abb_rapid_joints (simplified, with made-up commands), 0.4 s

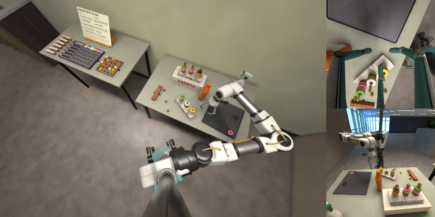R joints 77 103 -72 114 -87 87 70, 347 -486 149, 0 0 -100, -52 85 0, 57, tips 0 -35 199, 30 17 199, -31 18 199. Torso joints 265. Base. Camera 127 -28 1039, 35 -10 -93, -29 -96 -1
MoveAbsJ [77.3,103.2,-72.0,113.9,-86.7,87.4,70.1], v10, fine, tool0;
g_MoveTo 57.5;
Set_thumb [0.0,-35.3,199.2];
Set_index [30.2,17.5,199.1];
Set_middle [-30.6,17.6,199.4];
Set_torso [264.6];
Set_base [0.0,0.0,0.0];

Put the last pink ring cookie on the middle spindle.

MoveAbsJ [76.2,120.4,-83.0,114.3,-85.1,76.0,49.1], v300, fine, tool0;
g_MoveTo 57.8;
Set_thumb [0.0,-34.8,199.2];
Set_index [29.8,17.1,199.1];
Set_middle [-30.9,17.6,199.4];
Set_base [-0.1,-0.1,0.0];
